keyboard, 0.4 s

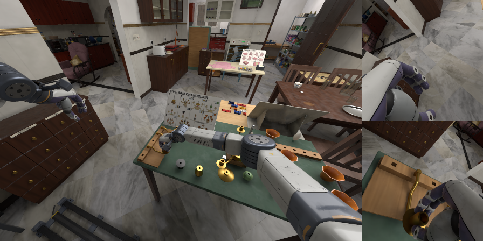R -96 625 472, -3 100 0, -82 -2 58, 16, tips 15 30 124, 24 63 126, 6 61 125, -10 40 62, -21 39 56. L -422 299 402, -1 100 9, 18 9 -98, 34, tips 15 -22 124, 24 -71 125, 7 -71 126, -10 -40 66, -21 -39 59. Base. Head 0 40. Camera 1477, 0 64 77, 100 0 0

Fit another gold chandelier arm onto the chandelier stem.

R> r6 i1 j2 x15 thumb -1 1 -1 index 0 -1 -1 middle 0 -1 -1 ring 0 0 -3 little 0 -1 -2 L> x1
